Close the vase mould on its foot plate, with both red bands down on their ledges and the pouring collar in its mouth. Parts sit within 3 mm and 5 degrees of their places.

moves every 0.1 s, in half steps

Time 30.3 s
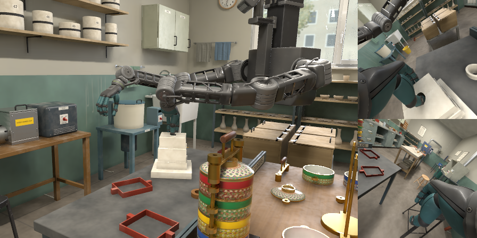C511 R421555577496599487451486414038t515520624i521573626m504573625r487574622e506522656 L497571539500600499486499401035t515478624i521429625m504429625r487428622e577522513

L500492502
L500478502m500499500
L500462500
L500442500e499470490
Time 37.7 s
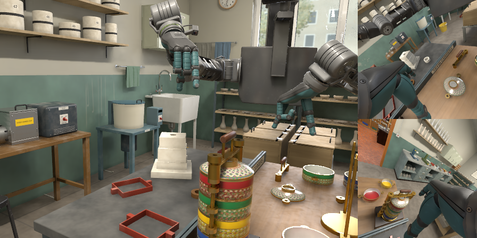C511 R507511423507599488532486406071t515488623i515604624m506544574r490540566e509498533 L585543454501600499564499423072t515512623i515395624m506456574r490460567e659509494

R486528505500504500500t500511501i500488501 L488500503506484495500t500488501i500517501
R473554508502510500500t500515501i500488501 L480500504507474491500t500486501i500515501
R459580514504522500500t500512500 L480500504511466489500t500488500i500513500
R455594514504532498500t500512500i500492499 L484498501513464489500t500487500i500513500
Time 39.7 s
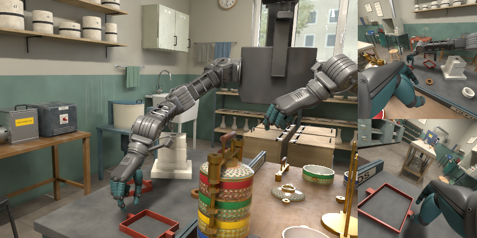C511 R470595434507599492442498419018t515524625i516570625m506544574r490540566e503534546 L573542457484586549595500531023t515480624i515427626m506456574r490460566e672519494

L494502501515462507500
L492500503515462509500
R500500500 L494502503515464509500e543514506
L492500503515464509500
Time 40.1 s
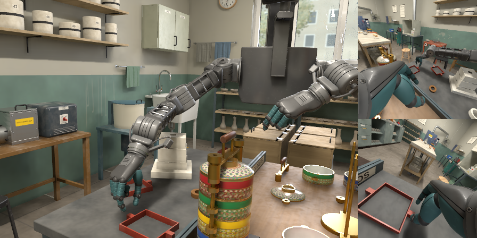C511 R470595434507599492442497419018t515524625i516570625m506544574r490540566e503534546 L571542457467579551584500555023t515480624i515427626m506456574r490460566e680523495

L494500503513462511500
L494502503513462511500
L494502505511464513500
L492502505511464513500
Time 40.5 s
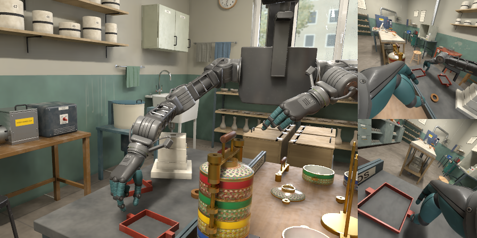C511 R470595435507599492442497419018t515524625i516570625m506544574r490540566e503534546 L569542458449572547567500574023t515480624i515427626m506456574r490460566e687525497

L492502505509462513500
L492500505509462513500
L494502505509462515500
L494502505507462515500
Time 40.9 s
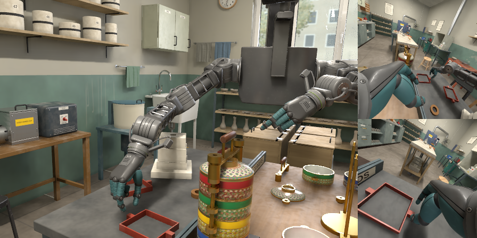C511 R470595434507599492442497419018t515524625i516570625m506544574r490540566e503534546 L567542458431564535546500589023t515480624i515427626m506456574r490460566e693528499

L493502507507464515500
L491502507505464516500
L491502507506462518500
L491502507504462518500
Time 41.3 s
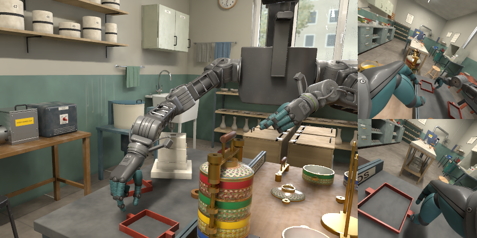C511 R470595434507599492442497419018t515524625i516570625m506544574r490540566e503534546 L565542459418554518522500598023t515480624i515427626m506456574r490460566e694535502

L491502507502462518500
L490500505502462518500
L491500507500462518500
L491502507499462516500e459556532
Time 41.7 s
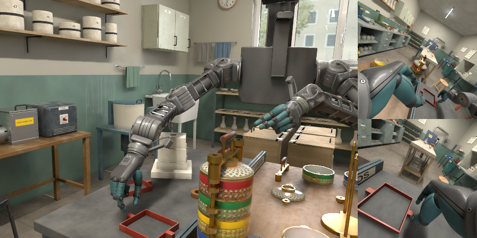C511 R470595434507599492442497419018t515524625i516570625m506544574r490540566e503534546 L563542460410544497496500600023t515480624i515427626m506456574r490460566e689548508

L489502507497462516500e455552534
L489502507495462516500e447550535
L485502509495462516500e441548537
L477500510495466514500e434538532
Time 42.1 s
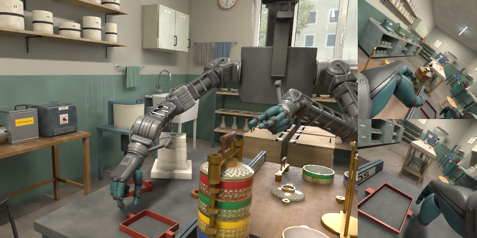C511 R470595434507599492442497419018t515524625i516570625m506544574r490540566e503534546 L561542460410533472471500596023t515480624i515427626m506456574r490460566e679558515

L461498511497478510500e433522520
L455498512498488504500e443508509
L468498507
hold
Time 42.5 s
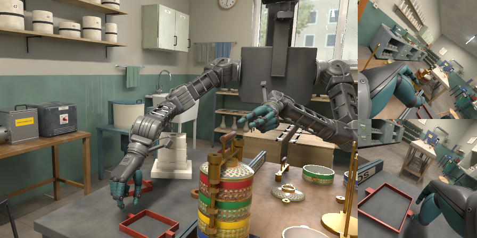C511 R469595434507599492442497419018t515524625i516570625m506544574r490540566e503534546 L553541462412529462460500592023t515480624i515427626m506456574r490460566e668561518

hold
hold
R500514500t500503500i499498500
R500526498t500506499i500497499
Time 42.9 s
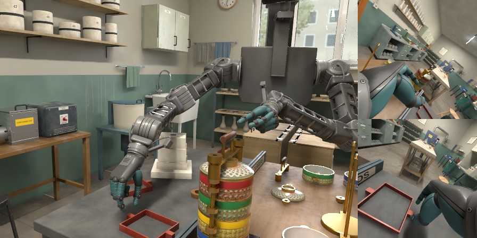C511 R469596434507599491442497419018t515524625i515570625m506544574r490540566e503534545 L553541462412529462460500592023t515480624i515427626m506456574r490460566e668561518

R502534500t501512498i501490498m500500498r500500498
R502532500t500501500i500499500m500500501r500499500
R500528500t500497501m500500501r500500501
R500522500r500500501
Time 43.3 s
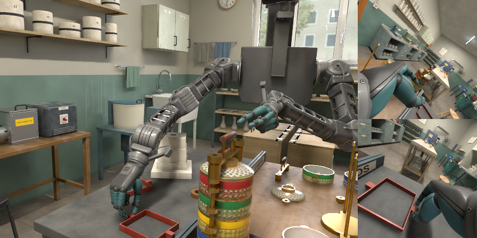C511 R470602434507599492442497419011t515529624i516566625m506543574r490540566e506535543 L553541462412529462460500592023t515480624i515427626m506456574r490460566e668561518

Rt500497500
R500504500
hold
hold
hold
